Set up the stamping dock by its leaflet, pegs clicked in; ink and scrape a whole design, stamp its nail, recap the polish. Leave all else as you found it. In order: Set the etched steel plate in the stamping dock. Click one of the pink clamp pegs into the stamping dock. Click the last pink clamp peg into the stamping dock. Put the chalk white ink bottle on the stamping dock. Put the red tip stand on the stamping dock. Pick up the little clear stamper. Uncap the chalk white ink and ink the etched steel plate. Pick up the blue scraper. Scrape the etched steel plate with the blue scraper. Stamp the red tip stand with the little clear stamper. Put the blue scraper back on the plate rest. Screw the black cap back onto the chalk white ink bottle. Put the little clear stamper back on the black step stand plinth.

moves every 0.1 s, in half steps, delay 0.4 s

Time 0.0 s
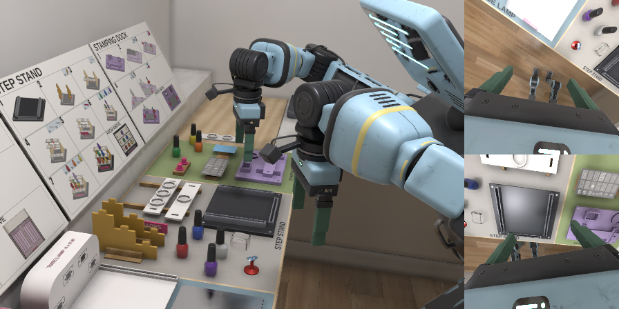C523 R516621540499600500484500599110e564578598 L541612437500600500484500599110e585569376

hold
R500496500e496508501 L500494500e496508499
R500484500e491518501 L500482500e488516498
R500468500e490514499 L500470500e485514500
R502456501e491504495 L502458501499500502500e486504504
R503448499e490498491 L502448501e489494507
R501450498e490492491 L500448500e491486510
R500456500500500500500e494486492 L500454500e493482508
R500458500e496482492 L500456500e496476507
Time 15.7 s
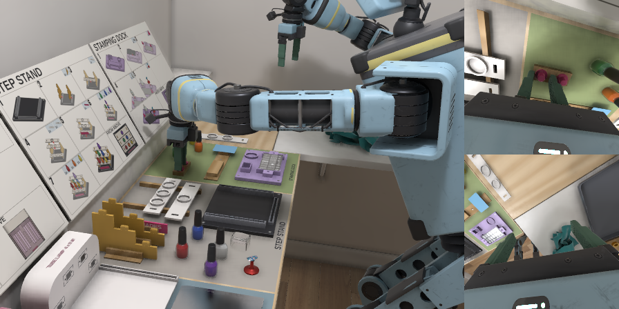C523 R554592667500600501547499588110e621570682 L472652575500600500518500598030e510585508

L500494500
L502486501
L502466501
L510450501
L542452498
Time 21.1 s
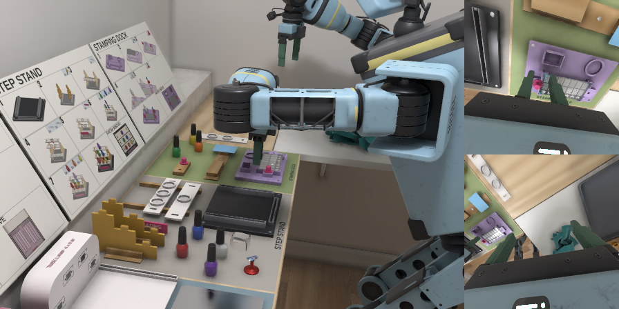C523 R554592667500600501547499588110e621570682 L524644575499600500518500598030e508581500

L385500527
L394500526
L414500520
L443500514
L468500509
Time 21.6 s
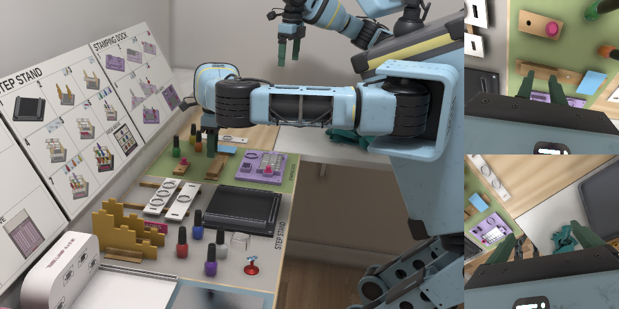C523 R554592667500600501547499588110e621570682 L491643582501600500518500598030e509580506

hold
L497502501
hold
hold
L500506500
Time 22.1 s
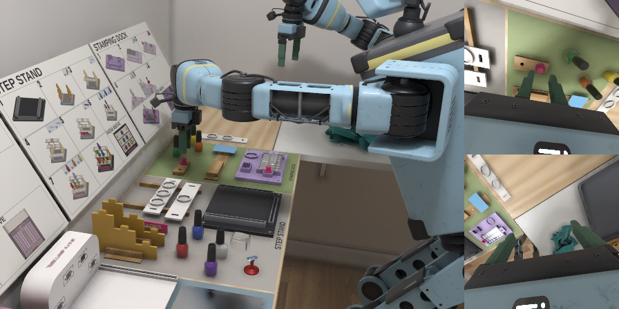C523 R554592667500600501547499588110e621570682 L474643586500600501518499598030e513581519

L501512498
L501520496
L501526496
L501530498
L500528500
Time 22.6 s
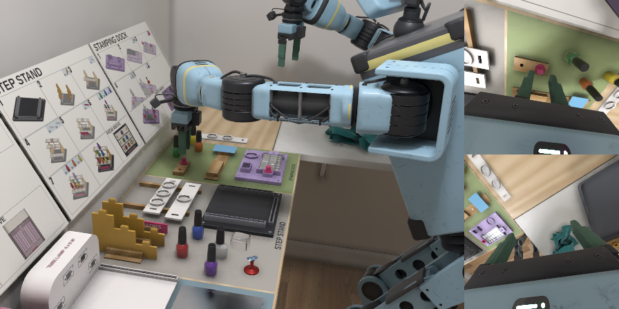C523 R554592667500600501547499588110e621570682 L474644586500600501518500598030e513582519

L500520500
L500512500498500499470
L500506500
L500502500500500500500
hold
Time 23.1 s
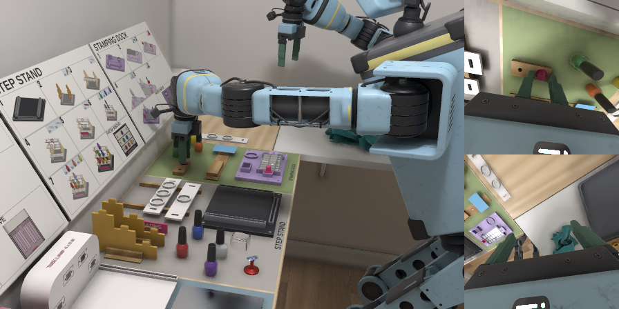C523 R554592667500600501547499588110e621570682 L474651585500600501518499598030e513585519

hold
L500496500
L500488500
L502470501
L508456502
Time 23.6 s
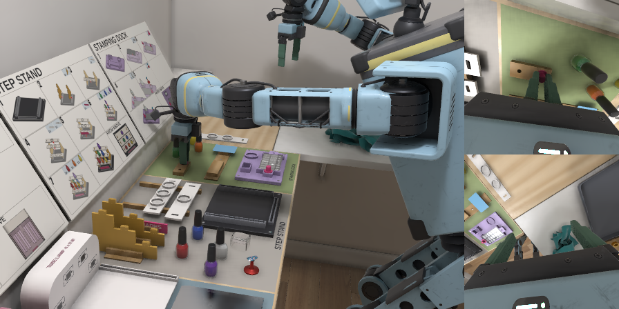C523 R554592667500600501547499588110e621570682 L474652585500600500518500598012e513585520

L531454509
L559460518
L585474529
L606492535
L616500538
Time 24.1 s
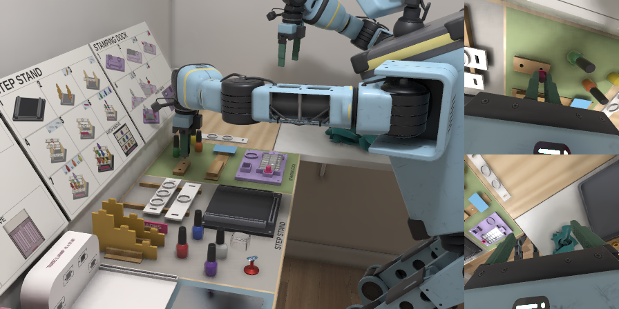C523 R554592667500600501547499588110e621570682 L476645586500600500518500598012e512582519

L617500536
L617500536
L616500538e513496538
L612500537501500498500e516494543
L607500533
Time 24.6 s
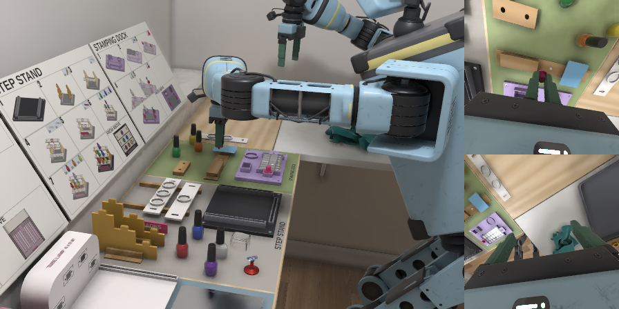C523 R554592667500600501547499588110e621570682 L502641594499600500518500598012e512579518

L592506528
L571512522
L540520512
L517522505
L506514502
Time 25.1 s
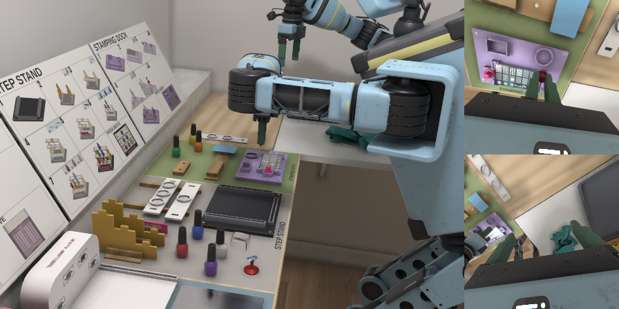C523 R554592667500600501547499588110e621570682 L535641605500600500518500598012e517579530

hold
hold
hold
L498502499
L498504499
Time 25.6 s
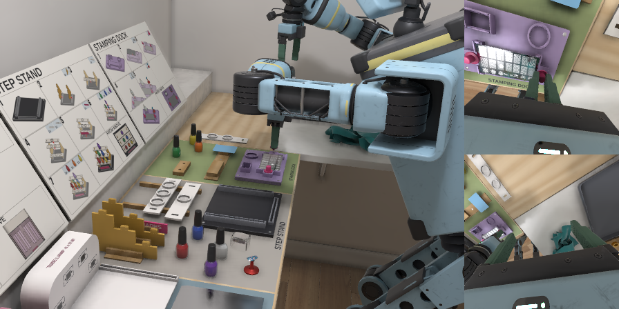C523 R554592667500600501547499588110e621570682 L541645606500600500518500598012e519581533

L501508498
L503510499
L500510500
L500510500
L500510500
L500514500
L500516500
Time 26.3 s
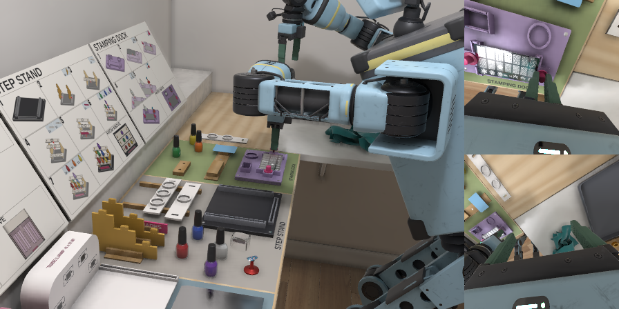C523 R554592667500600501547499588110e621570682 L541647606500600500518500598012e519583533

L500518500
L500520500
L500520500
hold
L500512500
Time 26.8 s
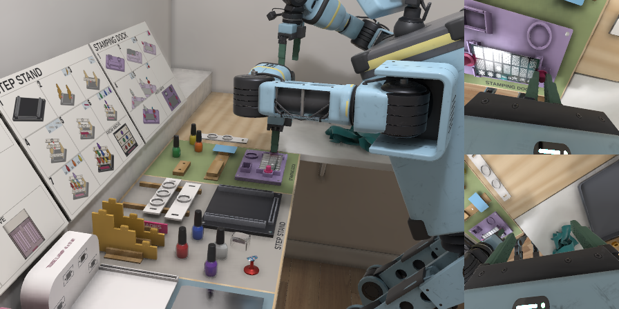C523 R554592666500600501547499588110e621570682 L541648606500600500518500598012e519583533

L500508500
L500504500
L500502500
L500500500
hold
hold
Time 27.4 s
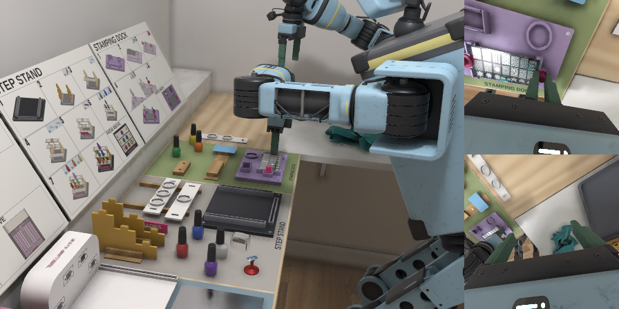C523 R554592666500600501547499588110e621570682 L541649606500600500518500598012e519584533

L500500500500500500513
hold
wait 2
L500494500
L500484500
L499464497
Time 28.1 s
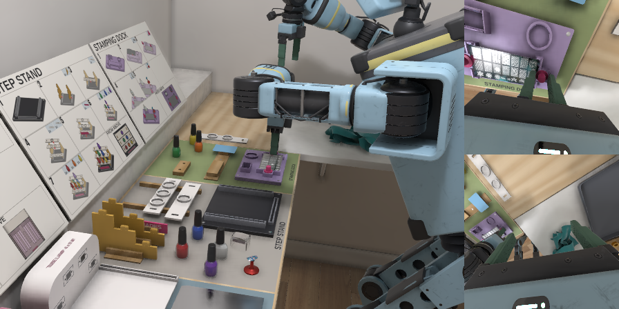C523 R554592667500600501547499588110e621570682 L541649606500600500518500598025e519584533

L498438493
L491432470500492500511
L480448431500478500500
L470472401498468499500
L466488387499462497500
L467500383501460498500
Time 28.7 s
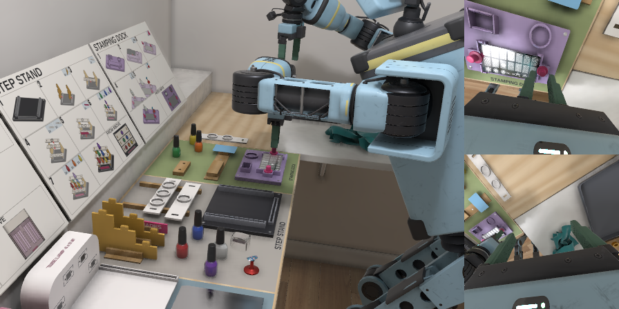C523 R554592667500600501547499588110e621570682 L541639605500600500517500599025e517578530

L468504381498458499500e482494381
L466502381498458499500e493492381
L465502382498460499500e502498373
L465502382498460499500e512500372
L465502382498458499500e524500369
